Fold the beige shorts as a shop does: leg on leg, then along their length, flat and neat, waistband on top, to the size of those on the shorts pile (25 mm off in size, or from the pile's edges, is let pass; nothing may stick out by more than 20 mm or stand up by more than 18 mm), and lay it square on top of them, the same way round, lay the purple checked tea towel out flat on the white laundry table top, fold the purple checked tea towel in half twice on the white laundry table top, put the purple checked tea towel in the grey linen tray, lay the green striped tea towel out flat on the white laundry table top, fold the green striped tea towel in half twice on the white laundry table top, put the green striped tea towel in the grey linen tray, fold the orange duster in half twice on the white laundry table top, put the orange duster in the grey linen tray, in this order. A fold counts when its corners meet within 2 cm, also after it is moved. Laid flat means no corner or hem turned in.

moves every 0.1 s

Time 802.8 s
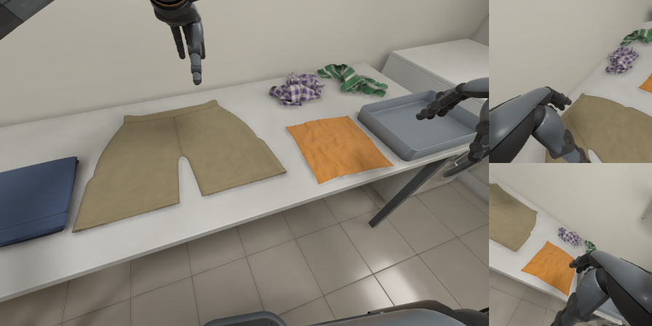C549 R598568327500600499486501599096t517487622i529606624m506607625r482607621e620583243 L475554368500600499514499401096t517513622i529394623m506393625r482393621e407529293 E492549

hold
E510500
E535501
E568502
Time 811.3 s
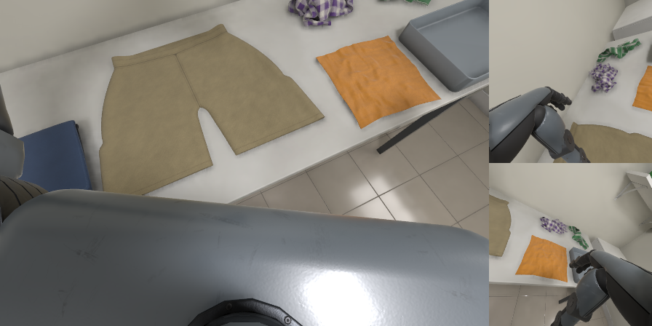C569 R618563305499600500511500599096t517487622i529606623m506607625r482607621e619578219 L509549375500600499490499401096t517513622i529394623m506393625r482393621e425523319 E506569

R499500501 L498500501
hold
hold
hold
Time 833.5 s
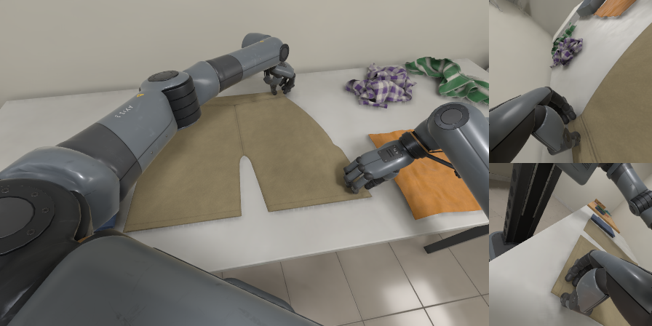C554 R578624320499600500401499485021t518531623i525568624m506569624r486566621e613587242 L536623423499598521406506466019t517470622i525436624m506433624r486436621e467564332 E522554

Rt500504499i500496500m500498500 Lt501494499i500503500m500502500r500501500
Rt501511497i499493499m500496499 Lt501492498i500505499m500503499r500502500
Rt502517495i499490498m500495499 Lt501493498
Ri499491498m500495499r500498500 L500504501i500504499m500503500r500502500
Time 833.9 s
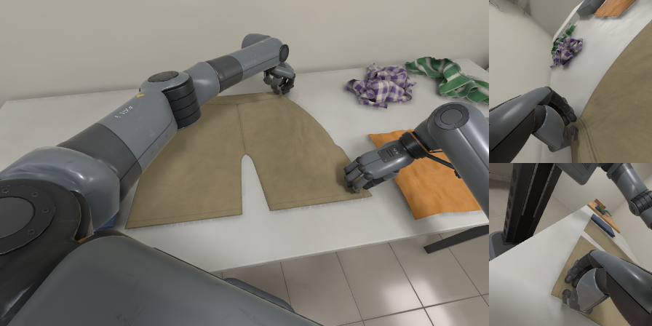C554 R578624320499600500401499485009t518539620i525563623m506566623r486564621e613587241 L536624423499598521406506466007t518462620i525440623m506436623r486438621e467564332 E522554

Rt500507498r500497500 L500504501t500498500i500502500r500502500
R501503500t499499501i500497500r500497500 Lt500501501i500500501
Rt499496502i500499500m500500501r500497500 L500504501t500503502r500502500
Rt499494503i500501501 L500505501t500504502i500499501m500500501r500502500
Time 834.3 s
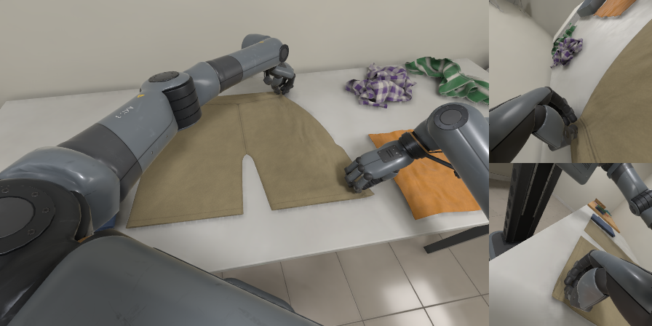C554 R578625320500600500401500485001t518543620i525560623m506563623r486561621e613587241 L536624423499598521406507466005t518461620i525441623m506438623r486440621e468564332 E522554

R502504500t499494502r500498500 Lt499505502i500498501r500502500
Rr500498500 Lt500503501i500500501m500501500r500502500
Rt500497501 Lm500501500
Rt500502500i500499500m500499500 Lt500498500i500503500m500502500
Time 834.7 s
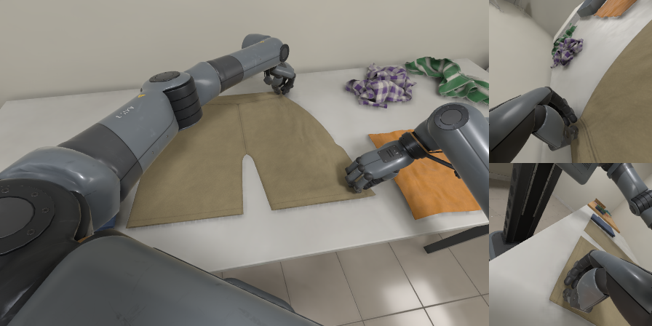C554 R578625320500600500401500485006t517538622i525560623m506562623r486559621e613587241 L536624423500598521406507466006t518462621i525441624m506438624r486443621e468564332 E522554

Rt501508498i500496499m500497500 Lt501492498i500506498m500504499r500501500
Rt502515494i499491497m500495499 L498505501t502484494i499510496m500506498
Rt503519492i499489496m500494498r500499500 Lt502482493i499511496m500507498r500502500
Rt502515493i499490497m500495499r500498500 L499505501t502482492i499512495
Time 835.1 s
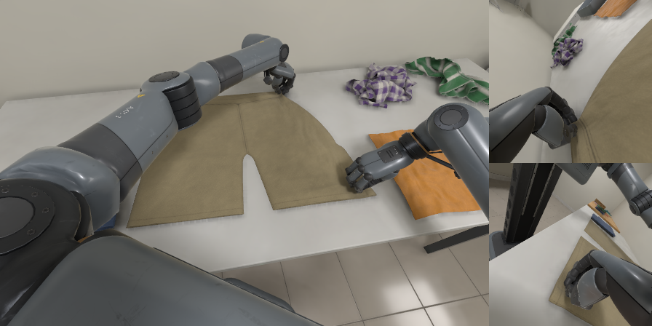C554 R578625320500600500401500485000t517548619i524557622m506557622r486558621e613587241 L536624423500598521406507466000t517458621i524443624m506442623r487444621e467564332 E522554

Ri499490497m500496499 Lt502482492m500506498
Rt503512494i499489496r500498500 Lt503482492i499514495r500502500
R501501501t500489505i500503502m500502502r500498500 L501501501500500500500t503482492m500506498
R501501501500500500500t500492505i500500502m500499502r500495500
Rt500494504r500495500 L500502501t503481492m500506498r500502500
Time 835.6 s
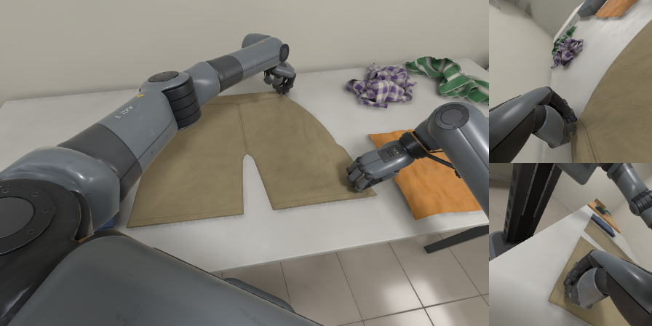C554 R578624320500600500401500485000t517543622i524557624m506557624r487555621e613587241 L536623423500598521406507466000t517457620i524443624m506443624r487446621e467564332 E522554

Rt500500502i500497501m500497501r500495500 Li499515494m500506497
Rt500502500i500496500m500496500r500495500
Rt500503500i500495500m500495500 Lt504481491i499516494m500507497r500501500
R500500501t500504500i499494499m500495500 Lr500501500
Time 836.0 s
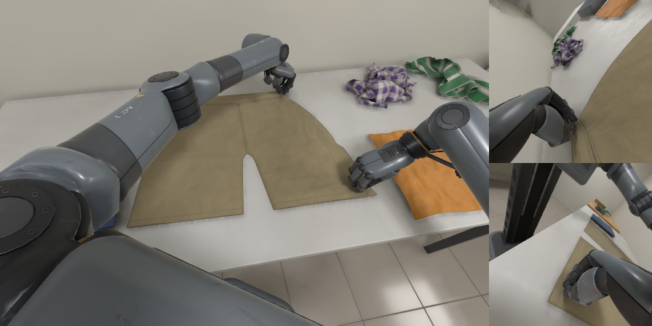C554 R578624320499600500401500485000t517543623i524554625m506553625r487549621e613587241 L536623423500598521406507466000t517456621i524443624m506444624r487448621e467564332 E522554

R499495501t500503500m500497500r500501500
R499494501t500492500i501507500m500507501r499507500 Lt504480491i499516493m500507497r500501500
R499496501t500494499i500504499m500503499
R498499500t500496499i500504500m500504499r499506500
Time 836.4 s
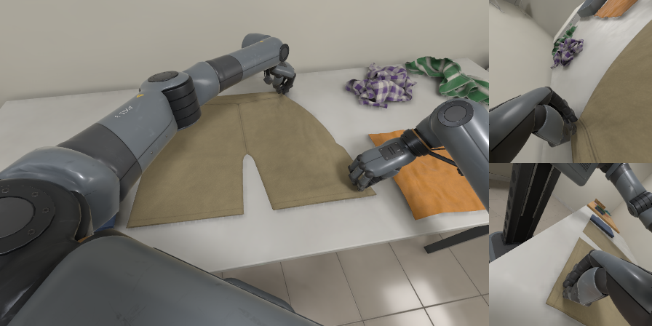C554 R578622320500600500401500485001t517538624i524556625m506555625r487553621e613587242 L536623423500598521406507466000t517456621i524443625m506444624r487449621e467564332 E522554

R498500500500500501500t500496500i500503500m500503500r500505500 Li499517493m500508497
Rt500496500i500504500m500506500r499506500
R500500501t500494500i501506500m500507500r499507500
Ri500504500 Lt504479490r500501500
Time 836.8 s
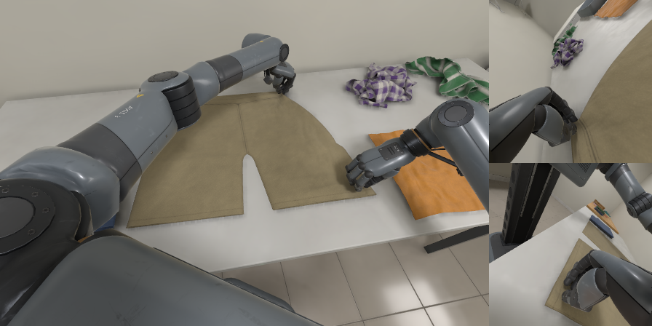C554 R577622320499600500401499485010t516534624i525560625m506560625r486560621e613587241 L536623423500598521406507466000t516457621i524443625m506444624r487449621e467564332 E522554

R499500501t500495500i500505500m500505500r500505500
R499501501499499501500t500496500m500504500r500504500
Rt500495500i500505500m500505500r500505500
Rt500496500m500504500r500504500
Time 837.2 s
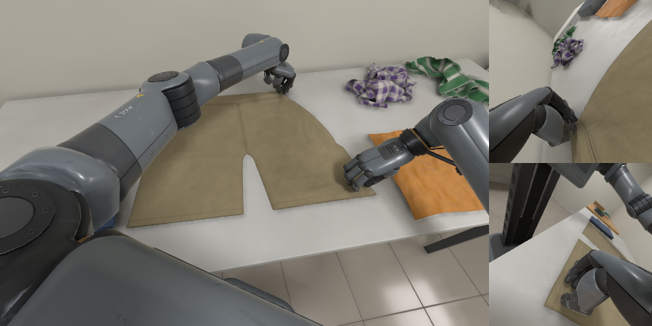C554 R577622320498600499401498484020t516528624i525565625m506566624r486566621e613587242 L536623423500598521406507466000t516457621i524443625m506444624r487450621e467564332 E522554

R500500500t500495500i500505500m500505500r500505500
Rt501496500i500504500m500504500r500504500
Rt501492500i501508500m500508500r499508500
Rm500506500
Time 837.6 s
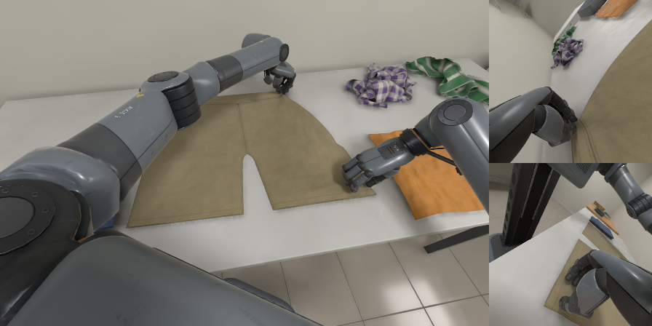C554 R577622320498600499401498484032t517523624i526571625m506571624r485571621e613587242 L536623423500598521406507466000t516457621i524443625m506444624r487450621e467564332 E522554

Rt500495500
hold
hold
hold
R500502501
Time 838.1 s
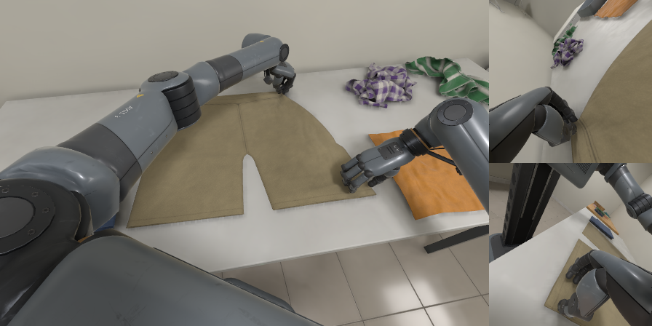C554 R577622320498600499401498484041t517518624i526576625m506576624r485576621e613587242 L536623423500598521406507466000t516457621i524443625m506444624r487450621e467564332 E522554

R500503501
R500504500
R500504500
hold
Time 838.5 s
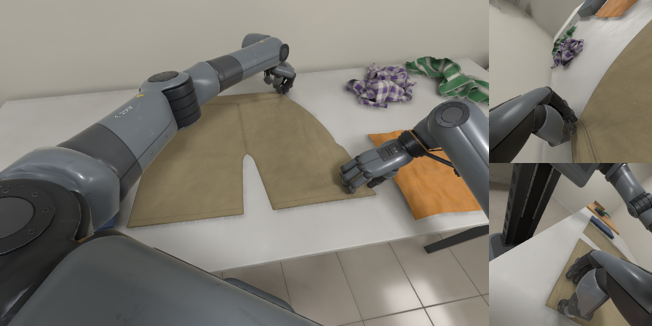C554 R577624320498600499401498484041t517518624i526576625m506576624r485576621e612587242 L536623423500598521406507466000t516457621i524443625m506444624r487450621e467564332 E522554

hold
hold
R500501501
R500502501
R500503500
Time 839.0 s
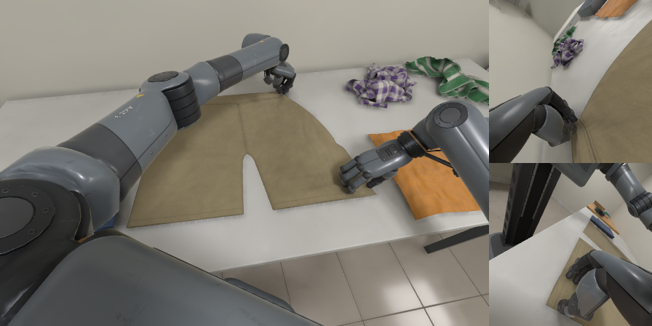C554 R577624320498600499401498484041t517518624i526576625m506576624r485576621e612588242 L536623423500598521406507466000t516457621i524443625m506444624r487450621e467564332 E522554

R500504500
R500500501 L500501501
hold
hold
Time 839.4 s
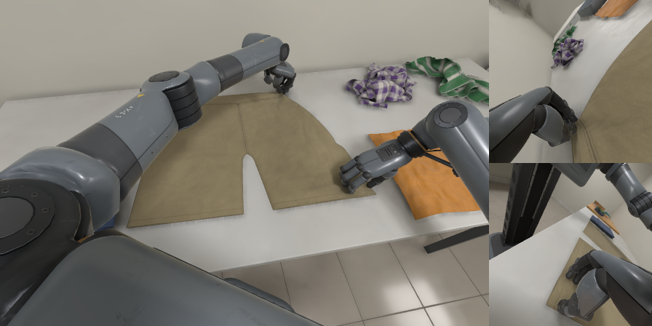C554 R577624320498600499401498484041t517518623i526576625m506576624r485576621e612588242 L536623423500598521406507466000t516457621i524443625m506444624r487450621e467564332 E522554

hold
L500501500
R500501500t500499500 L500501500
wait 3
R500502500
R500503500
R500503500
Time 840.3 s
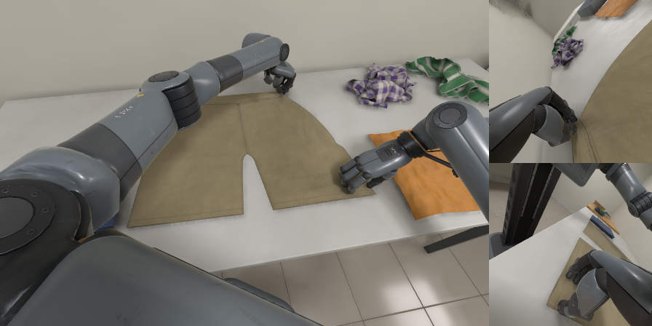C554 R577624320498600500401498484041t517518623i526576625m506575624r485576621e612588242 L536623423500598521406507466000t516457621i524443625m506444624r487450621e467564332 E522554

Lt503483493i499515494m500507497
R500504500 Lt502490496i499511496m500504498
Lt502494498i499509497
Lt502490497i499511496
Lt502487495i499512495m500505497
Ri500499500r500499500 Lt503485494i499514495m500506498
Rt500502500i500498500r500495500 Lt503482492i499515494m500507497
R501503500t500507499i500496499m500498500r501494500 Lt504480490i499517493m500508496
Rt501512499i499493499m500497500 Lt504478490i499518493m500508496r500501500
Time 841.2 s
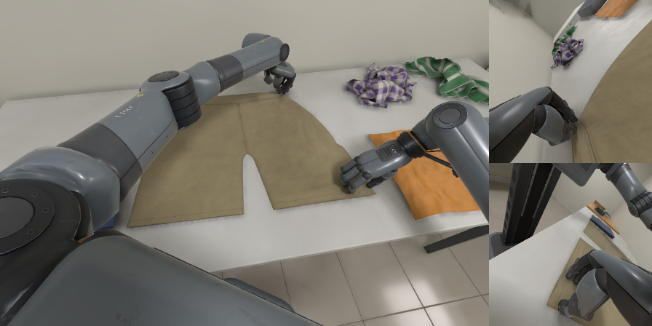C554 R577624320498600500401498484037t517520623i526574624m506575624r485571621e612588242 L536623423500598521406507466000t516457622i524443625m506445624r487450621e467564332 E522554

R500504500t501513498i499493499m500496499r500497500
Rt501516497i499490499m500495499r500498500
Rt501511498m500495500r500496500 Lt504477489i498518492m500509496r500501500
Ri499493499m500495500r500496500
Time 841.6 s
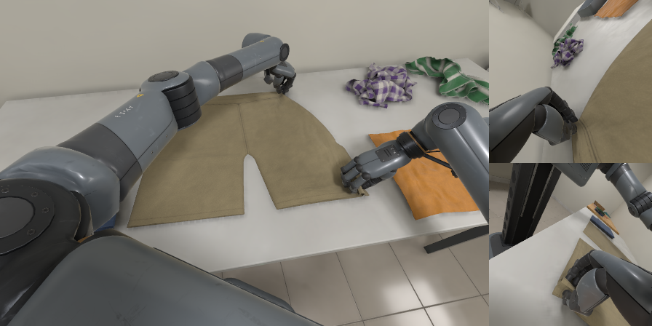C554 R577625320498600499401498484015t518536621i525566624m506569624r486568621e612588242 L537623423500598521406507466000t516457622i524443625m506445625r487451621e467564332 E522554

Rt500502500i500495499m500496500r500495500
R502504500t500501500i500496499m500497500r500496500
Rt500499501i500497500r500496500
Rt500497501i500499500
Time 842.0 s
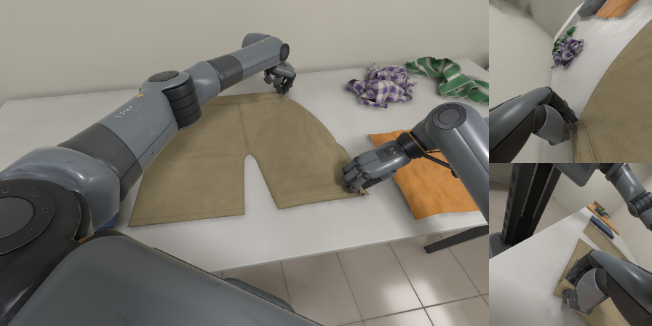C554 R577625320497600500401497484012t518536621i525563623m506566623r486562621e612588242 L537623423500598521406507466000t516457622i524444625m506445625r487451621e467564332 E522554

Rt499496502i500499501r500498500
Rt500499500i500498500m500499500r500498500
Rt500499500
Rt500505499i500495499m500497500r500498500
Rt500507498i500494499m500496500
Rt501515495i499490497m500495499
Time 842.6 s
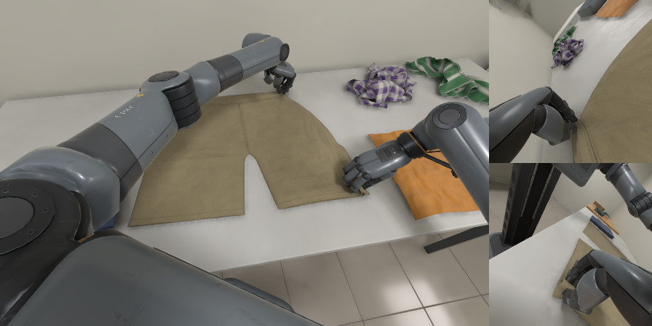C554 R577625320497600500401497484010t517536621i525562623m506563623r486560621e612588242 L537623423500598521406507466000t516457622i524444625m506445625r487451621e467564332 E522554

Rt502516494i499489497m500494499r500499500
Rt502518493i499488496m500494498r500499500
R501504500t502515494i499490497m500494498r500498500
Rt502516493i499490496m500494498r500498500
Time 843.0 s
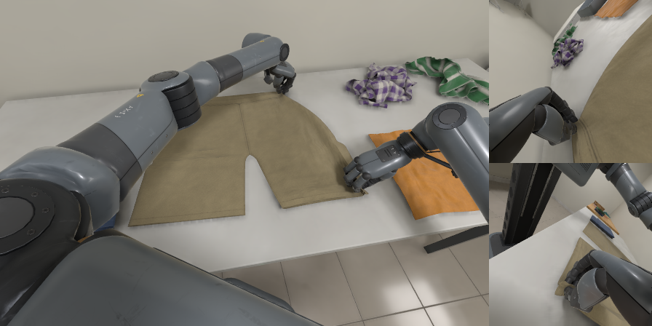C554 R577625320498600500401498484000t517542620i524557623m506560623r486558621e612588242 L537623423500598521406507466000t516457622i524444625m506445625r487451621e467564332 E522554

Rt502516493i499489496m500494498r500498500
Rm500494498r500498500
Rt502517493i499488496m500494498
Rm500493498
Rr500499500
Rt503518492i499487495r500498500
Rm500492497
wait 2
R500498500 L500498501
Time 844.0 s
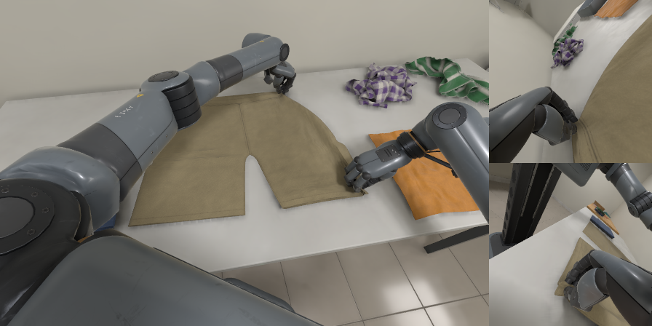C554 R577624320498600500401498484000t518542621i524557623m506559624r487555621e612588242 L537623423500598521406507466000t516457622i524444625m506445625r487451621e467564332 E522554

R500490500 L500493500
R498480500 L499487500501501500500t503480491i499517493m500508496
R496472499500501500500 L497483499t502487495i499513495m500505497
R494470498t502519492r500499500 L496481499501501499500t502492497i499510496m500504498
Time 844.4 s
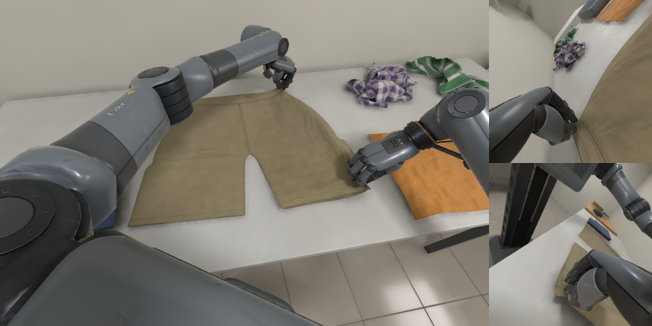C554 R576615320498600499401498485000t518542621i524557623m506559624r487555621e613586243 L536617422500598522406507467000t516457622i524444625m506445625r487451621e463563333 E522554

R494471498 L496481500501501499500
R492472498i499486495 L494483500501501499500
R490473498m500492497r500498499 L493484499500502499500
R487472498t503519491e507483505 L492484498
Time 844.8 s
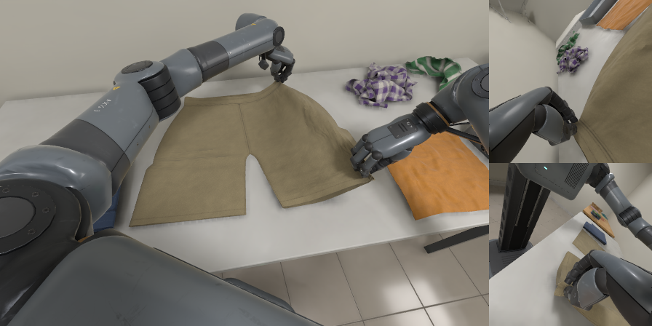C554 R571603319498600499401498485000t517542621i524557624m506559624r487554621e614582245 L533610422502597522405509469000t517457622i524444625m506445625r487451621e457561334 E522554

R485473498t503520491i499485494m500491497e508480505 L491483498500501499500t502488496i499511496m500505498
R484474498e504485506 L489484498501501499500t502490496
R482476497r500499500e500492508 L488485499
R482477497t503521490i499485494m500491496 L488486499500502499500t502491497i499510496m500504498
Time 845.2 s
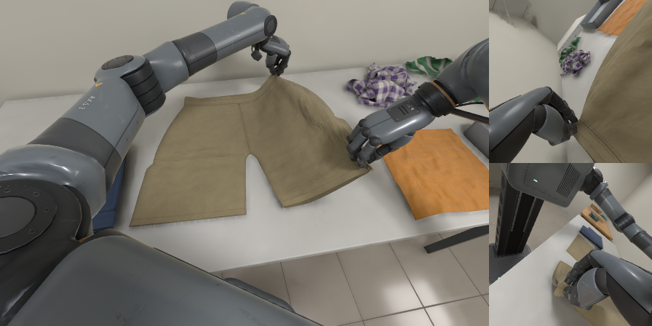C554 R564591318498600499401498485000t517542621i524557624m506559625r487553621e616575248 L528603422503597523405510470000t517457622i524444625m506445625r487451621e450559334 E522554

R481477497500501501500r500498500 L488487498
R480478497 L487487498500501499500t502490496i499511496m500504498
R478479497 L486487497500501499500t502491497i499510497
R476479497 L485487497500502499500t502488496i499511496m500505498
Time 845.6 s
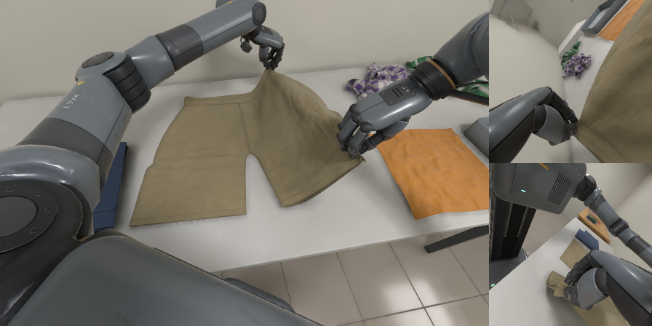C554 R555582317497600499401497486000t517542621i524557624m506559625r487552621e615573253 L522597420505597523405512473000t517458622i524444625m506446625r487451621e444557334 E522554

R476481497 L484489497500502499500t502485494i499513495m500506497e483494497
R476483496 L483490498501501498500t502488496i499511496m500505498e482494498
R475484496 L483491498t502489496r500501500
R474486496i499485494 L483492497500501499500t502490496i499510496m500504498
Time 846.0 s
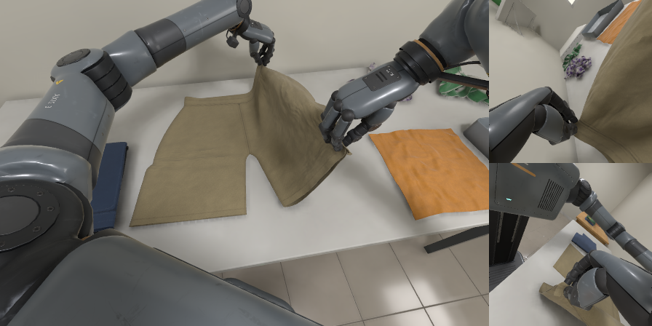C554 R544574316498600499401497486000t517542621i524557624m506559625r487552621e613570259 L515593419508597524404514474000t517458623i524444626m506446625r487452621e436555333 E522554

R474488496 L484492497500502499500
R474489496 L483493497500502499500t502489496i499511496m500505498
R473489496 L482493497500501499500t502490497
R472490496m500490496 L481493497500501498500
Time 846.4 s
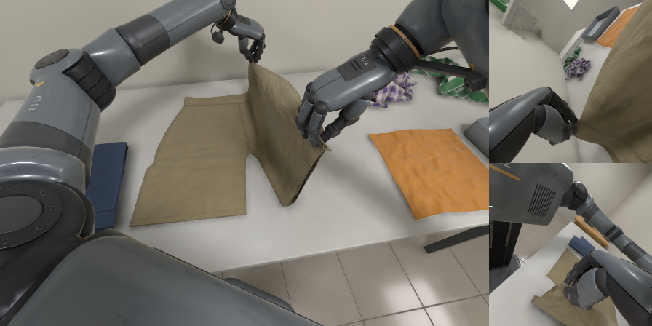C554 R534570314498600499401497486000t517542621i524557624m506559625r487552621e609568265 L508590418510597524404515476000t517458623i524444625m506446625r487452621e429555331 E522554

R471490496500501500500 L481494497500502498500i499510496
R471491496 L482495497t502488496i499511496
R471492496t503522490i499484494 L481495497500501499500t502489496
R471494496 L481496496500501498500
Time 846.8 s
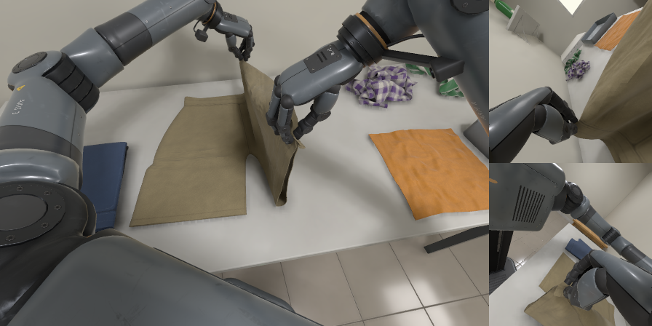C554 R519566313498600499401498487000t517542622i524556624m506558625r487552621e604565272 L499587417513596524404518478000t517457623i524444626m506446625r487452621e423554328 E522554

R470495495 L481497496501502499500
R470496495r500499500 L480498497501502499500
R471498496 L481498497500501498500
R472500496t503523489m500490495 L482500497500501499500
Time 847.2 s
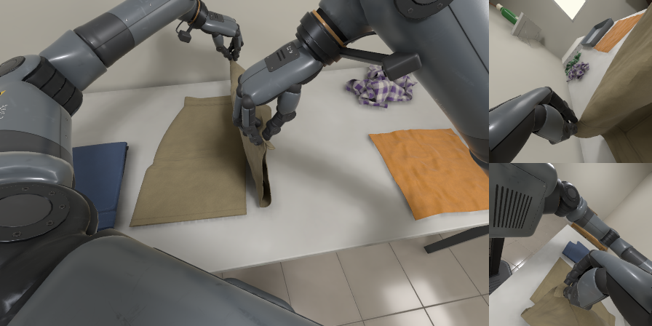C554 R506565311498600499401498486000t517541622i524556625m506558625r487551621e597562278 L491587416516596525404521481000t517457623i524444626m506446625r487452621e417554325 E522554

R472501496i499484493 L482501497500501499500
R472502496 L482501497500501498500
R471502496 L481501497500502498500e490497494
R471504495500501501500 L481502496500502498500
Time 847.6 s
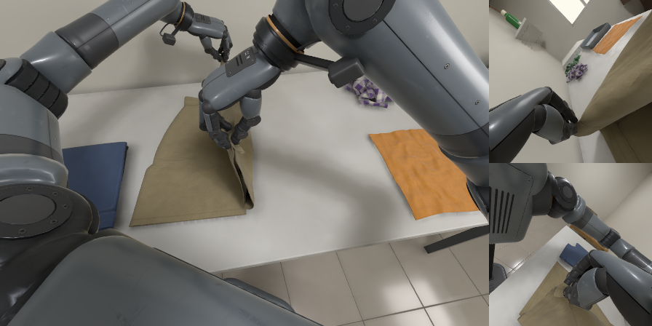C554 R493565309498600499401498487000t517541622i524556625m506558625r487551621e590561283 L483587414519595525404523483000t517457623i524444626m506446625r487452621e412554322 E522554

R471505495 L480503497
R472506496 L481504497500501499500
R472507496 L482504497501502498500
R474508496 L484505497
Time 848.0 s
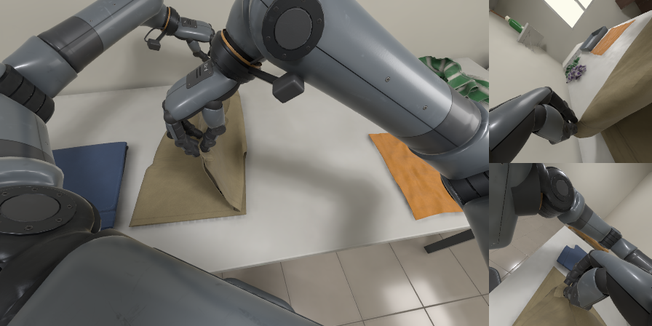C554 R480568307498600499401498487000t517541622i524556625m506558625r487551621e582560287 L475589413522594526405526485000t517457623i524444626m506446625r487452621e407554319 E522554

R478507497 L485504497500501499500
R484505497 L489503498
R489504498 L493502499500501499500
R494502499 L497501499
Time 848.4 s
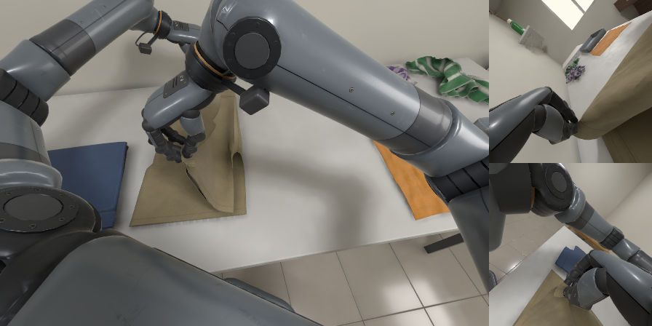C554 R474571307497600499401497487000t517541622i524556625m506558625r487551621e577560289 L470591413523594525405527486000t517457623i524444626m506446625r487452621e405555317 E522554

hold
hold
hold
hold
L500500500
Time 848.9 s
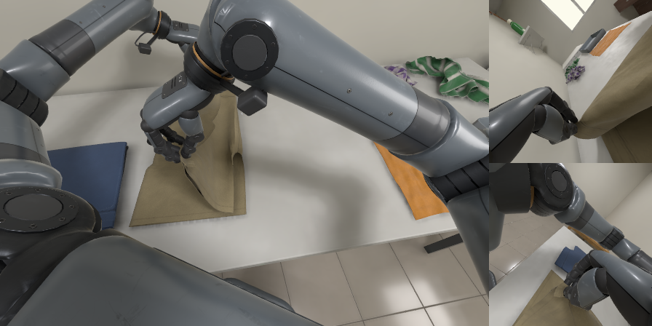C554 R474571307497600499401497487000t517541622i524556625m506558625r487551621e577560289 L470590413523594525405527486000t517457623i524444626m506446625r487452621e405555317 E522554

hold
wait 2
R495502499 L497501499
R489506498 L494504499500500499500
R483510497 L490507499500501499500
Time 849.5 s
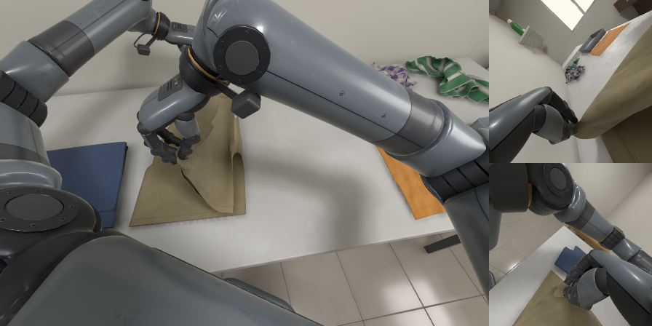C554 R471572306497600499401497487000t517541622i524556625m506558625r487551621e575560290 L469591412524594525405528486000t517457623i524444626m506446625r487452621e405555317 E522554

R478512496501501500500e487497504 L487509498500501498500
R477514496e490492504 L487510498500501498500
R478514496e491488504 L487510498501502498500
R481515497e491494503 L488510498
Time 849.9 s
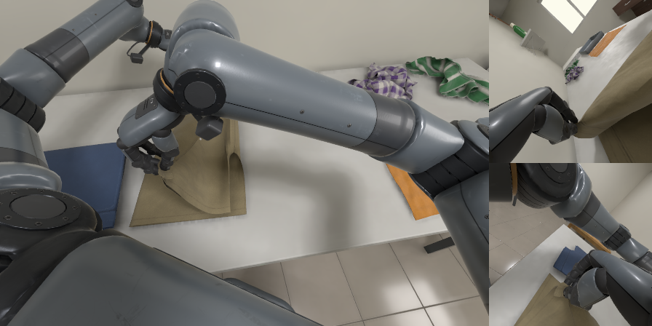C554 R462579305498600500401498488000t517541622i524556625m506558625r487551621e570557292 L464596412527593525405531489000t517457623i524444626m506446625r487452621e403557315 E522554

R482517498e489502502 L489511499500501499500
R482518497e486504502 L490511499500501498500
R482517497 L489511498500501498500
R483518497 L489512498500502498500
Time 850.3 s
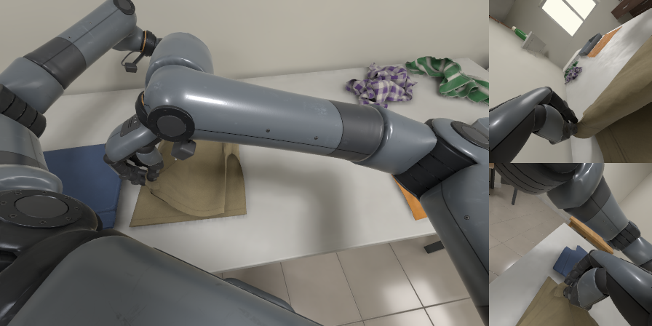C554 R454586304498600500401498488000t517541622i524556625m506558625r487551621e564558292 L459601411530592525406533490000t517457623i524444626m506446625r487452621e402559314 E522554

R484520498 L490512498500502498500
R485521498 L491513498500501498500
R486521498500501500500 L491512498500501498500
R487522497 L491513498500502498500
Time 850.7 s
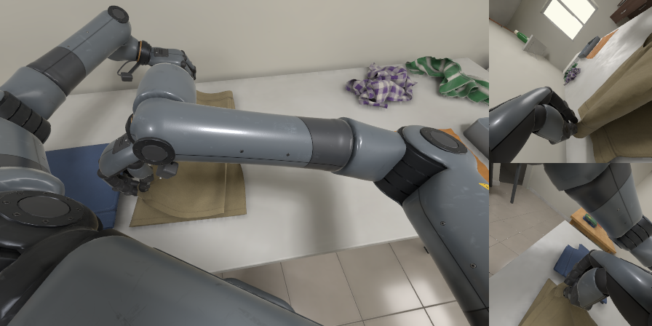C554 R447596303498600500401498489000t517541622i524556625m506558625r487551621e559561293 L454606411533591525407536492000t517457623i524444626m506446625r487452621e403562314 E522554

R489523498 L492513499501502498500
R491524499 L494513499501501498500
R492524499 L495514499500501498500
R493524498e496500500 L496514499500502498500
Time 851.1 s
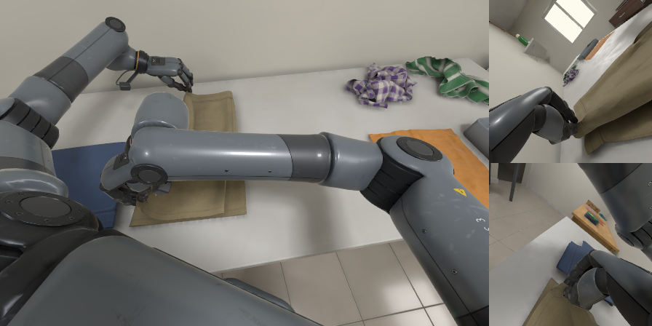C554 R442606302498600500401498489000t517541622i524556625m506558625r487551621e555566292 L451612410537590525408539495000t517457623i524444626m506446625r487452621e404566314 E522554

R495525499e498495501 L497514499500502498500
R497523500e498496501 L497513499500501498500
R498520500e498496501 L498512500500501498500
R499515499e499495501 L499509500
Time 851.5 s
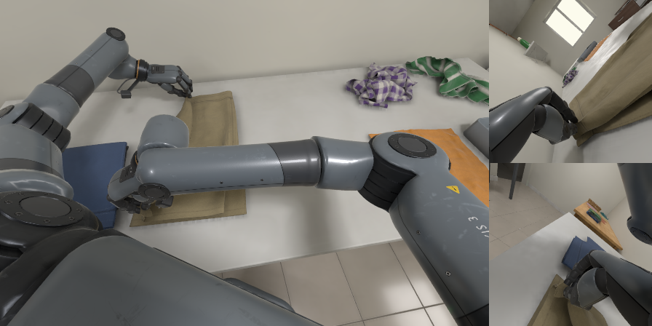C554 R440616302498600500401498489000t517541622i524556625m506558625r487551621e554563292 L450618410540588524409542497000t517457623i524444626m506446625r487452621e407569315 E522554

R500510499e499495501 L500506500
R500505500500501501500e500497501
Re502500500
hold
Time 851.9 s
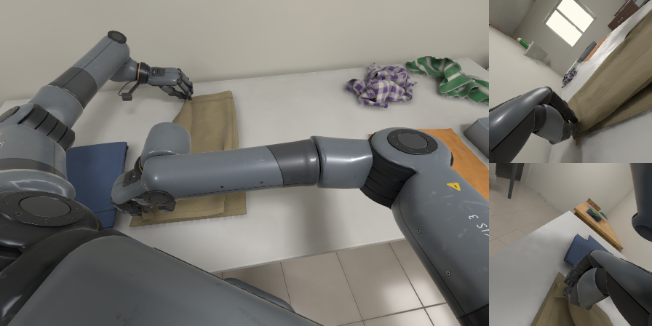C554 R440619302497600500401497490000t517541622i524556625m506558625r487551621e554562293 L450620410541588524409542497000t517457623i524444626m506446625r487452621e408570316 E522554

hold
R503494500 L501497500
R506487501 L503492500500500501500
R509480501 L505487500500499502500
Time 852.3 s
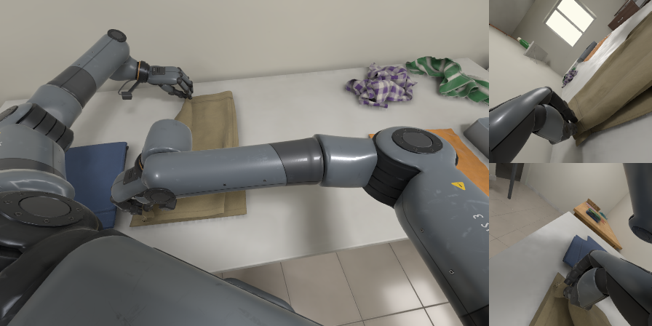C554 R442617302497600500401497490000t517541622i524556625m506558625r487551621e555561293 L451618410540589524409542497000t517457623i524444626m506446625r487452621e407569315 E522554

R512476501 L506484500500499502500e493488497
R514474502 L506483500500499502500
R515474502 L507482501500499502500
R516475502 L509483502500499502500
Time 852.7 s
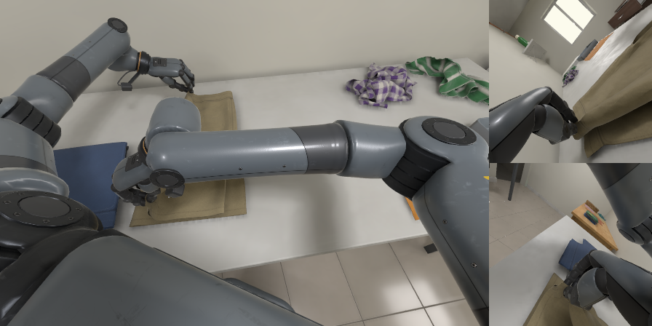C554 R447606303497600500401497490000t517541622i524556625m506558625r487551621e561557293 L453611410536590524408539495000t517457623i524444626m506446625r487452621e404565315 E522554

R516476502 L509484502500498502500
R516476502 L509484501500498503500
R516477502 L509485501
R517478502 L510485501500499502500
